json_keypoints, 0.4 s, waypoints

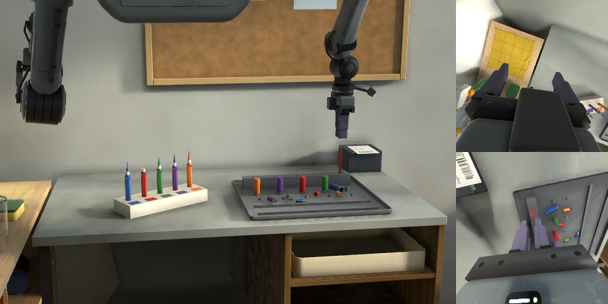R 472 -540 169, 0 0 -100, -100 0 0, 15. L 466 368 326, 40 19 -90, 17 -98 -12, 94. Base. Camera -1459 81 579, 96 -13 -23, -14 -99 0
{"right": {"points": [471.0, -540.0, 288.5, 488.9, -539.8, 168.6, 454.2, -539.9, 168.4]}, "left": {"points": [418.0, 345.9, 433.8, 476.0, 312.5, 319.0, 456.3, 423.9, 333.3]}, "base": [0.0, 0.0, 0.000]}

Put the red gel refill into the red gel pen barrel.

{"right": {"points": [470.3, -538.4, 245.4, 488.2, -538.2, 125.4, 453.5, -538.3, 125.3]}, "left": {"points": [418.0, 345.8, 433.8, 475.9, 312.4, 318.9, 456.4, 423.8, 333.4]}, "base": [0.0, 0.1, 0.000]}
